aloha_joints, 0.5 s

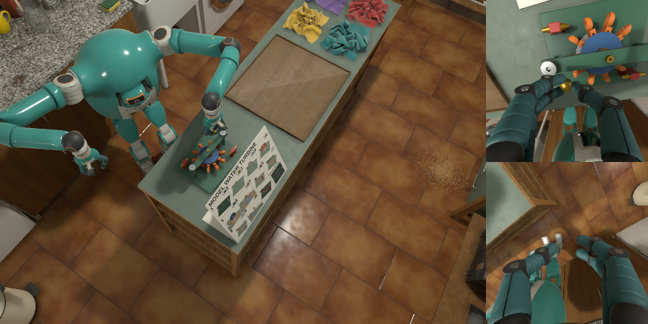R joints 119 98 -86 123 -69 89 -30, 387 -312 175, 1 0 -100, -18 -98 0, 28, tips 0 -23 145, 12 22 147, -12 22 147. L joints 109 64 -74 95 -78 95 -29, 513 189 155, 0 2 -100, 9 -100 -2, 8, tips 0 14 145, 12 -10 146, -12 -12 147. Torso joints 441. Base. Camera 1199 -202 1520, -33 27 -91, 59 80 2
[1.906, 1.109, -1.285, 1.653, -1.366, 1.660, -0.500, 0.06, 0.000, 0.014, 0.145, 0.012, -0.010, 0.146, -0.012, -0.012, 0.147, 2.076, 1.706, -1.496, 2.139, -1.210, 1.559, -0.522, 0.22, 0.000, -0.023, 0.145, 0.012, 0.022, 0.147, -0.012, 0.022, 0.147, 0.441, 0.000, 0.000, 0.000]

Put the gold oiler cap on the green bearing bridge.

[1.941, 0.865, -1.315, 1.393, -1.410, 1.650, -0.520, 0.00, 0.000, 0.000, 0.139, 0.012, 0.000, 0.142, -0.012, 0.000, 0.142, 2.076, 1.706, -1.496, 2.140, -1.210, 1.558, -0.522, 0.23, 0.000, -0.023, 0.145, 0.012, 0.023, 0.147, -0.012, 0.022, 0.147, 0.441, 0.000, 0.000, 0.000]
